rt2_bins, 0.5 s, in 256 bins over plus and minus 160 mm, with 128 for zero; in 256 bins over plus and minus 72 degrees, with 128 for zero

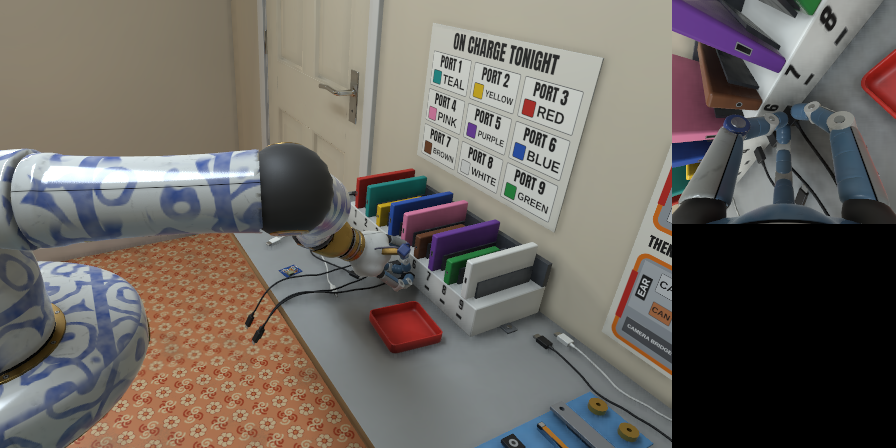R 720 110 820, 82 2 -57, -57 -3 -82, 9, tips 0 -3 142, 16 8 146, -14 7 146. Base. Camera 198 -558 1367, 42 77 -47, 89 -46 4

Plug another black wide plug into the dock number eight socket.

0 116 127 139 128 128 128 224 128 118 131 126 128 129 126 129 128 128 128 128
